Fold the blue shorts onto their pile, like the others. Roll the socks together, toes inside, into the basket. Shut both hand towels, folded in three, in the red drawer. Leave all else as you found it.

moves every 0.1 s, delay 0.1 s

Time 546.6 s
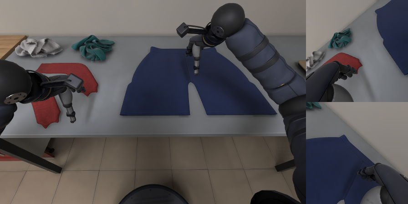C552 R539593367500600500492500600096t515488623i521606624m504606625r487607622l472604602e600584306 L439596320500600500508500400096t515512623i521394624m504394625r487393622l472396602e383598272 E495552

hold
E509498
E532493
E565486
E598478
E622473
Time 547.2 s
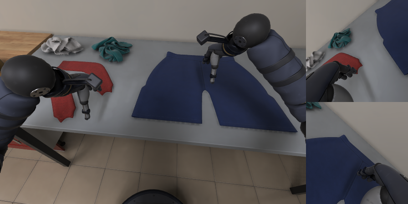C550 R569593355500600500515500599096t515488623i521606624m504606625r487607622l472604602e614585280 L461597331500600500485500401096t515512623i521394624m504394625r487393622l472396602e395598297 E508549

E633470
E630471
E613475
E583482
E548489
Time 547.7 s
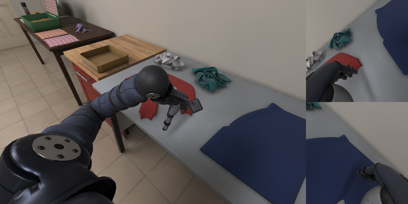C542 R627596292500600500569500572096t515488623i521606624m504606625r487607622l472604602e621588205 L525599334500600500431500427096t515512623i521394624m504394625r487393622l472396602e451601345 E543541

hold
hold
hold
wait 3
E497500
E484500
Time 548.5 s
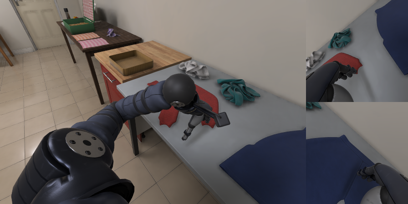C540 R633597277500600500577500564096t515488623i521606624m504606625r487607622l472604602e618588191 L537600331500600500423500436096t515512623i521394624m504394625r487393622l472396602e465601349 E550540

E461500
E432500
E403500
E378500
E358500
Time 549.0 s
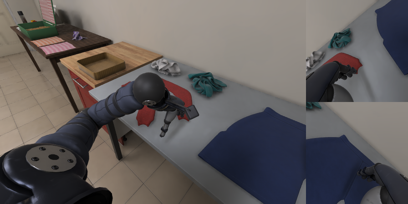C540 R612597316500600500553500585096t515488623i521606624m504606625r487607622l472604602e624588229 L504600337500600500447500415096t515512623i521394624m504394625r487393622l472396602e430601333 E532540

E343500
E336500
E335500
E341500
E354500
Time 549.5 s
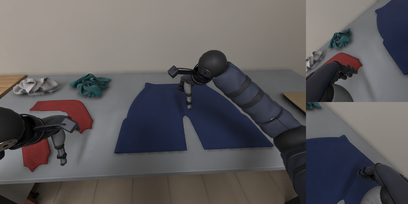C540 R508597372500600500470500595096t515488623i521606624m504606625r487607622l472604602e582588325 L421600303500600500530500405096t515512623i521394624m504394625r487393622l472396602e377601243 E482540

E373500
E397500
E426500
E457500
hold
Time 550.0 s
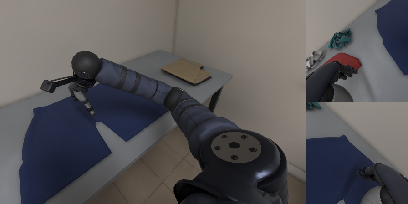C540 R426597351500600500421500561096t515488623i521606624m504606625r487607622l472604602e513588355 L394600245500600500579500439096t515512623i521394624m504394625r487393622l472396602e392601171 E447540

hold
hold
hold
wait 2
E502500
E515501
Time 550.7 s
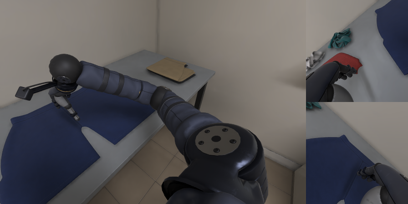C540 R421597348500600500418500558096t515488623i521606624m504606625r487607622l472604602e508588355 L394600241500600500582500442096t515512623i521394624m504394625r487393622l472396602e394601167 E445540

E539501
E570502
E601503
E627503
E645504
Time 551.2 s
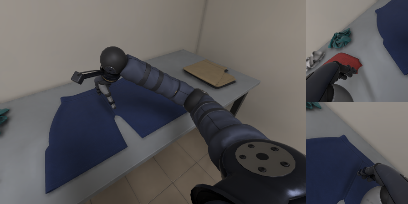C541 R473596369500600500447500585096t515488623i521606624m504606625r487607622l472604602e556588342 L406600281500600500553500415096t515512623i521394624m504394625r487393622l472396602e378601213 E468541

E653504
E652504
E641503
E620503
E592502
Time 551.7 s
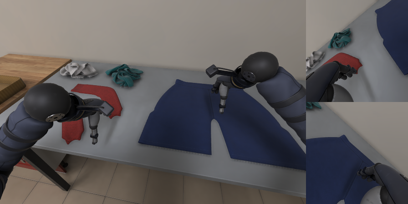C542 R579596347500600500524500597096t515488623i521606624m504606625r487607622l472604602e618588269 L470599333500600500477500403096t515512623i521394624m504394625r487393622l472396602e401601305 E513542

E558502
hold
hold
hold
hold
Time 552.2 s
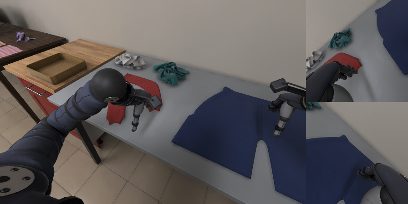C542 R601596329500600500543500590096t515488623i521606624m504606625r487607622l472604602e624587244 L491599337500600500458500409096t515512623i521394624m504394625r487393622l472396602e418601324 E525542

hold
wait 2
B506500500
B519500500
B534500500
B546500500
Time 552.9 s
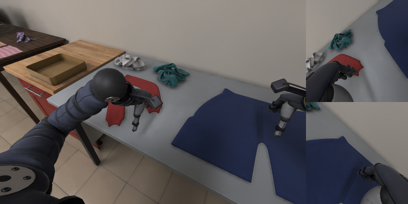C542 R601595329500600501543499590096t515488623i521606624m504606625r487607622l472604602e624588246 L491599337500600501457501409096t515512623i521394624m504394625r487393622l472396602e419601325 E525542

B551500500
B549500500
B541500500
B529500500
B513500499
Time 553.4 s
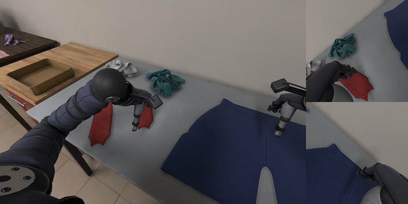C543 R601596329500600500543500590096t515488623i521606624m504606625r487607622l472604602e623587244 L491600337500600500458500409096t515512623i521394624m504394625r487393622l472396602e418601323 E525542

B502500495
B499500485
B501500473
R502501501 B502500462
R503502501 L503501502 B502500453
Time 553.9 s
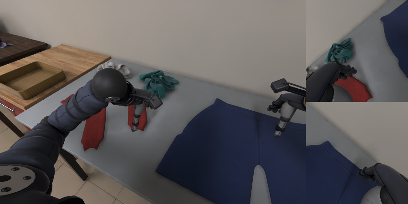C542 R601596329500600500543500590096t515488623i521606624m504606625r487607622l472604602e624587244 L491599337500600500457500409096t515512623i521394624m504394625r487393622l472396602e418601323 E525542

B503500444
R500499497 B503500437
B503500431
L501500500 B504500427
B504500424
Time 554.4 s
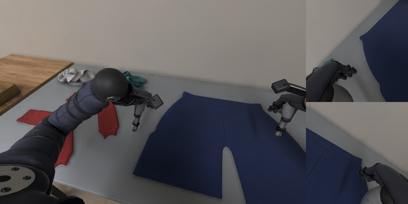C542 R601596328500600500543500590096t515488623i521606624m504606625r487607622l472604602e624587244 L491599337500600500457500409096t515512623i521394624m504394625r487393622l472396602e419601324 E525542

R501500500 B504500423
B503500424
R500499499 B503500426
B503500431
B504500437
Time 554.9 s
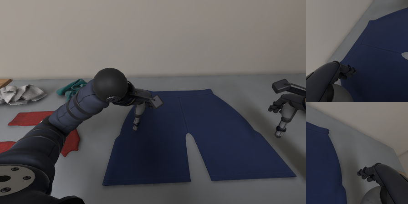C542 R602596328500600500543500590096t515488623i521606624m504606625r487607622l472604602e624587244 L491599337500600500457500409096t515512623i521394624m504394625r487393622l472396602e418601324 E525542

B503500444
R499500501 B502500452
B502500463
L498500499 B502500474
R499500501 B501500484
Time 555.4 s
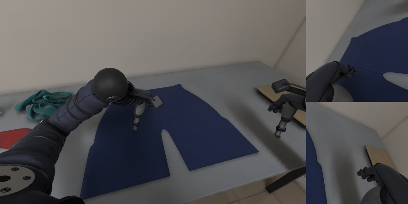C542 R601596329500600500543500590096t515488623i521606624m504606625r487607622l472604602e623588245 L491599337500600500457500409096t515512623i521394624m504394625r487393622l472396602e417601323 E525542

R498500502
L499499500
hold
hold
hold
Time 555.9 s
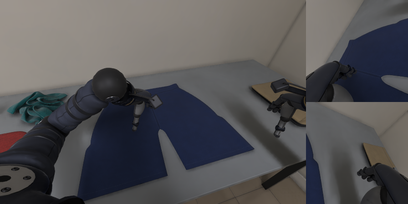C542 R601596329500600500543500590096t515488623i521606624m504606625r487607622l472604602e623587244 L491599337500600500457500409096t515512623i521394624m504394625r487393622l472396602e418601324 E525542

hold
R500496500e500497500 L500496500e500497500
R500489500e500489500 L500489500e500489500
R500482500e500482500 L500482500e500482500
R500479499e500479500 L500479499e500479500
R500481499e500481499 L500482499e499481499
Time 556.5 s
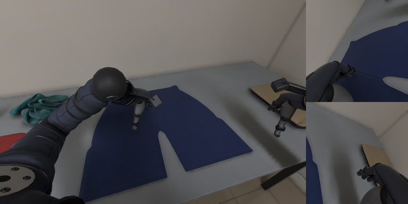C542 R601595329500600500543500590096t515488623i521606624m504606625r487607622l472604602e623586245 L491599337500600500458500409096t515512623i521394624m504394625r487393622l472396602e418599324 E525542

R500489500e500488499 L500489500e499488499
hold
R500500500
hold
hold
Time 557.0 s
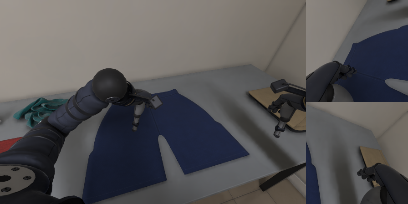C542 R601596329500600500543500590096t515488623i521606624m504606625r487607622l472604602e623588244 L491599337500600500458500409096t515512623i521394624m504394625r487393622l472396602e418601324 E525542

hold
E498505
E494521
E489537
E488541
E491529
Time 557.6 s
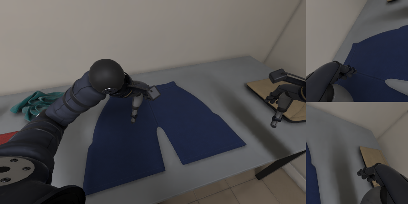C548 R598594332500600500540500592096t515488623i521606624m504606625r487607622l472604602e623586249 L488597337500600500460500408096t515512623i521394624m504394625r487393622l472396602e415599322 E523548

hold
hold
hold
hold
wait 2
B500500502
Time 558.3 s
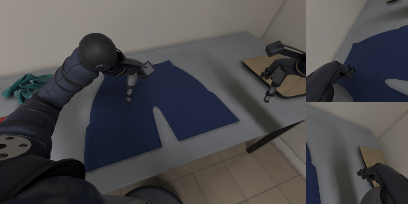C552 R596593335500600500538500593096t515488623i521606624m504606625r487607622l472604602e623584252 L486596338500600500462500407096t515512623i521394624m504394625r487393622l472396602e413598320 E522552

B500500513
B500500527
R498500501 L498500500 B500500534
B500500527
B500500512
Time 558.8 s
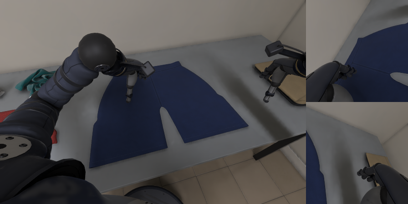C552 R596593335500600500538500593096t515488623i521606624m504606625r487607622l472604602e623584252 L486596337500600500462500407096t515512623i521394624m504394625r487393622l472396602e414597320 E522552

L502499499
R503500498 L503499499
hold
hold
hold
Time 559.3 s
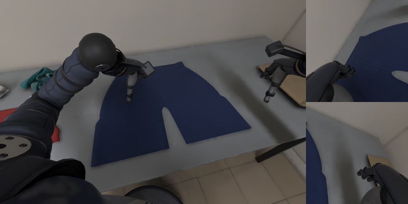C552 R596593335500600500538500593096t515488623i521606624m504606625r487607622l472604602e623584252 L486596337500600500462500407096t515512623i521394624m504394625r487393622l472396602e413598320 E522552

hold
hold
R492502498500497500500t500502500i500499500r500499500l500499500 L497501507500502500500t500498500i500501500r500501500l500501500e487493497
R481504497500494500500t500507502i500496501m500498500r500496500l500498501 L493503515500504500500t500493502i500504501m500502500r500504500l500502501e474484493
R472505496500491500500t500505501m500496500l500498501 L489504522500506500500t500495501i500504501m500504500l500502501e466478490
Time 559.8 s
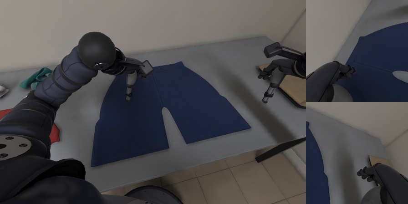C552 R593593335500600500535500594096t515490623i521604625m504606625r487606622l472603603e622585252 L485596340500600500460500408096t515510623i521396625m504394625r487394622l472397603e411596320 E522552

R466506494500489500500t500504501i500496501r500497500 L487504527500508500500t500496501i500504501r500503500e469480488
R462508492500487500500m500495500r500497500l500499501 L486505531500510500500t500499500m500501500r500503500l500502501e474487486
R459509492500486500500t500506501i500496501m500499500r500494500l500495503 L486506533500511499500t500494501i500504501m500501500r500506500l500505503
R457509492500485500500t500503500i500497500m500497500r500497500l500501500 L485507533501510499500t500497500i500503500m500503500r500503500l500499500
R456509491500485500500t500504501i500498500r500496500l500496502 L485507532501510500500t500496500i500504500m500505500r500505500l500504502
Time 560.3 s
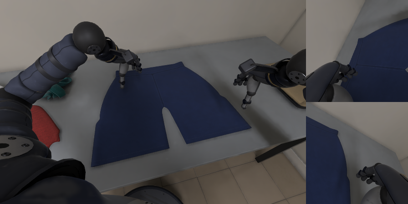C552 R571598331501600500509500600086t515498625i521598626m504601625r488598622l472600605e618589256 L477600358500600500443500418087t515502625i521402626m504398625r488402622l472400605e395587313 E522552

R456510490499486501500t500515501i500493501m500494500r500497500l500496502 L486507530500511500500m500505500r500505500
R457510490499486501500t500502499i500497499r500495500 L488507529500511500500t500497499i500503499m500505500r500505500l500504502
R458509490500485500500i500498499m500495500r500495500l500496502 L488507527501510500500t500497500i500503500m500505500r500505500l500504502
R458508489500485500500t500496498i500496499m500495500r500495500l501496502 L489507524501510499500t500496500i500504500m500505500r500505500l500505502
R457509488500485501500t500503500i500495500m500495500r500495500l501496502 L489507522500511500500t500495500i500505500m500505500r500505500
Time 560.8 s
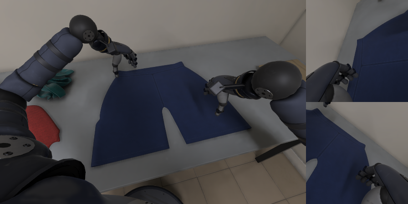C552 R547603325500600500481500598076t515502624i521592625m504593625r488591622l472593608e610594263 L470604373500600500428500431076t515498625i521408626m504407625r488409622l472408608e394587312 E522552

R457509488500485501500t500505500i500494500m500495500r500495500l500495501 L490507520500511500500m500505500r500505500l500504501
R458509488500485500500t500506500i500495500m500495500r500495500l500495501 L492507517501510500500t500496500i500504500m500505500r500504500l500504500
R458509487500485500500i500495500m500495500r500496500 L493507515501509500500t500496500i500505500m500505500r500503500l500503500
R458508485500485500500t500501500i500499500m500499500l500498500 L493507513500508500500t500496500i500505500m500505500r500502500
R458508485500484500500t500509500i500495500m500498500r500498500l500498500 L493507512500506500500t500493500m500502500r500502500l500501500
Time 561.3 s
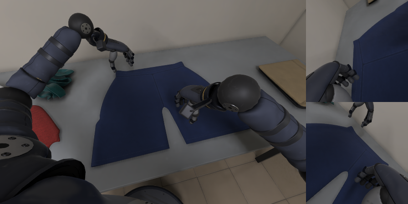C552 R523608318501600500454500589062t515508624i521584625m504586625r488585622l473586609e600598270 L465608383500600500416500446061t515491625i521415625m504414625r488415622l472414609e397588314 E522552

R458508485500483501500t500503500i500498500m500497500 L493506511500504500500t500498500i500502500m500503500
R458507484500483501500t500506500i500496500m500497500l500499500 L494506510500504500500t500494500i500504500l500501500
R458506483500483500500t500499500i500501500m500497500r500499500 L495506508501505500500t500501500i500501500r500501500
R457506483500483500500i500499500m499500500r500498500l500499500 L495506508501505500500t500496500i500502500r500502500l500501500
R457507483500483501500i500501500m500498500 L495506508500504500500t500502500i500499500m500501500
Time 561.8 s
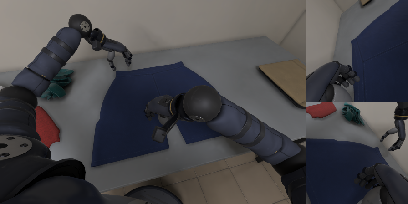C552 R499612309501600500427500569055t515513624i521582625m504583625r488583622l473584609e586601278 L462611388500600500411501453054t515487625i521419625m504417625r488417622l472415609e400589316 E522552

R458507483500483501500t500501500i500499500m500499500l500499500 L495507507500504500500t500501500i501500500m499500500l500501500
R459508483500483500500t500501500m500498500 L495507507500505501500i500501500m500502500l500501500
R458508483500483500500t499500500m500499500r500499500l500499500e476491515 L495507507500505501500i500501500m500501500r500501500l500501500
R459509484500483501500t500505500i500497500m500498500e482477520 L496509506500504500500t500495500i500502500l500501500
R461510485500483501500t500501500i500499500m500499500r500498500l500499500e484468522 L496510506500504500500t500499500m500502500r500502500l500501500
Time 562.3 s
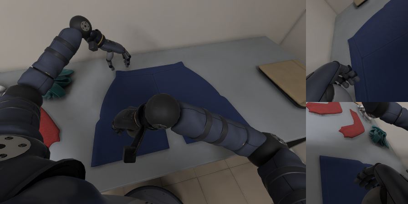C552 R476617300500600500409500541052t515514624i521580625m504581625r488581622l473583609e573597286 L459616392500600500408500461052t515487625i521420625m504419625r488419622l472417609e403589318 E522552

R462511486500484501500t500505500i500497500m500498500e480467520 L496510506500504500500t500496500i500502500
R463513487500484500500t500499500i501500500m500499500e475481513 L496511506500504500500t500501500i500501500
R467515489500486500500i500501500 L496514505500503500500i500499500
R472516491499490501500i500501500 L497516504500502500500i500499500
R478515493499493501500 L498517503
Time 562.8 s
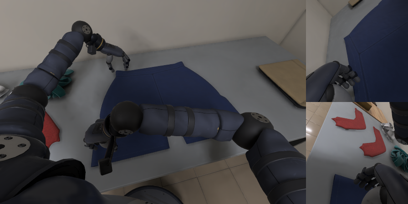C552 R457624293501600500401501515050t515515624i521580625m504579625r488580622l473582609e559589291 L457623395500600500406500467050t515486625i521420625m504420625r488420622l472418609e406591319 E522552

R484514496500495501500t500499500e485512495 L499515502
R492508498e492511495 L499508501
hold
hold
hold
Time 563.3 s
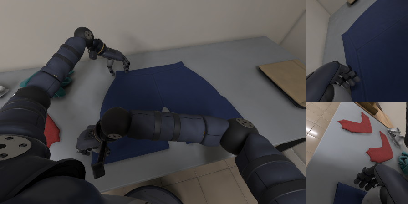C552 R452628292500600500401500511050t515514624i521580625m504579625r488580622l473582609e555593290 L457627396500600500405500467050t515486625i521420625m504420625r488420622l472418609e406592319 E522552

hold
hold
R500503500 L500503500
R500506500 L501507500
R500506500 L501509499
R500506500 L500508500
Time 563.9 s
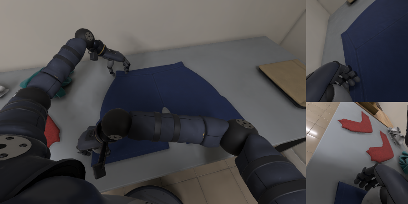C552 R452630292500600500401500511050t515514624i521580625m504579625r488580622l473582609e555594290 L457630396500600500406500467050t515486625i521420625m504420625r488420622l472418609e406593318 E522552

R500506500 L500507500
R500506500 L500507499
L500505499
hold
L501500500
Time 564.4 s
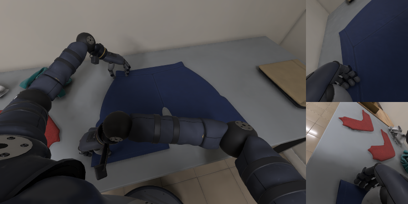C552 R452633292500600500401500511050t515514624i521580625m504579625r488580622l473582609e555595289 L457633396500600500405500467050t515486625i521420625m504420625r488420622l472418609e406594318 E522552

hold
hold
hold
R501502500 L500501500
R501503500 L500502500
R500503500 L500503500
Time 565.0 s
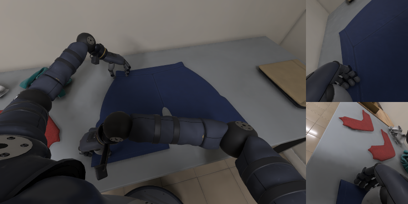C552 R452633292500600500401500511050t515514624i521580625m504579625r488580622l473582609e556595289 L457633396500600500405500467050t515486625i521420625m504420625r488420622l472418609e407595318 E522552

R500503500 L500503500
hold
L500502500
R500501500
hold
Rt500503500i500497500m500497500r500497500l500497500 Lt500497500i500503500m500503500r500503500l500503500
R501502500t501510499i500495499r500494500l500494500 L500502500t500491499i500505500m500502500r500506500l500506500
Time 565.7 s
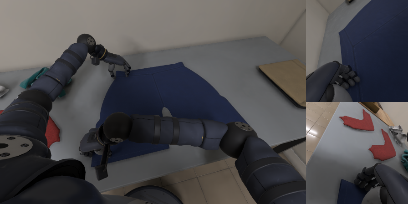C552 R452634292500600500401500511050t515514624i521579625m504579625r488579622l473581609e555595289 L457634396500600500405500467049t515485625i521421625m504421625r488421622l472418609e407595318 E522552

Rt502520497i500490499m500495499l500494500 L501503500t501480497i500510499m500505500l500506500
R502502500t503532492i499484497m500491498r500495500l500495500 L501503500t502469492i499517497m500509499r500505500l500505500
Rt503533489i499483496m500489497r500495500l500495500 L501503500t503469489i499519496m500511498r500505500l500505500
R501501500t502522492i500486497m500490498r500493500l500494500 L501502501t502480492i500515496m500510498r500507500l500507500
R501501500t501507498i500493499m500492499r500492500l500492500 Lt500496500i500506499m500507500r500508500l500508500
